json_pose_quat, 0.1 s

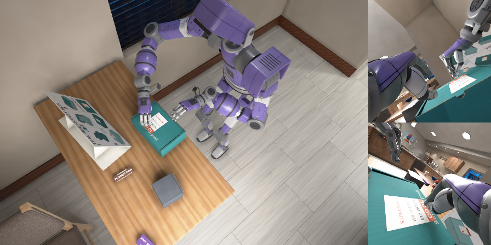R 523 -78 113, 28 42 -86, 47 72 50, 0, tips 13 48 122, 21 50 125, 4 52 126, -12 51 122. L 399 -12 144, 82 0 -57, -57 0 -82, 40, tips 15 -20 124, 21 -74 125, 4 -74 125, -12 -75 121. Base. Camera 769 497 1291, -30 -35 -89, -78 62 2
{"right": {"position": [0.523, -0.078, 0.113], "rotation": [0.076, 0.277, 0.925, 0.248], "gripper": 0.000, "thumb": [0.013, 0.048, 0.122], "index": [0.021, 0.050, 0.125], "middle": [0.004, 0.052, 0.126], "ring": [-0.012, 0.051, 0.122]}, "left": {"position": [0.399, -0.012, 0.144], "rotation": [0.326, -0.628, 0.626, -0.326], "gripper": 0.040, "thumb": [0.015, -0.020, 0.124], "index": [0.021, -0.074, 0.125], "middle": [0.004, -0.074, 0.125], "ring": [-0.012, -0.075, 0.121]}, "base": [0.000, 0.000, 0.000]}

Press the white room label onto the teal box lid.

{"right": {"position": [0.528, -0.077, 0.101], "rotation": [0.076, 0.278, 0.925, 0.249], "thumb": [0.017, 0.058, 0.118], "index": [0.020, 0.041, 0.121], "middle": [0.005, 0.045, 0.123]}, "left": {"position": [0.387, 0.045, 0.147], "rotation": [0.322, -0.620, 0.635, -0.330], "thumb": [0.015, -0.019, 0.124]}}
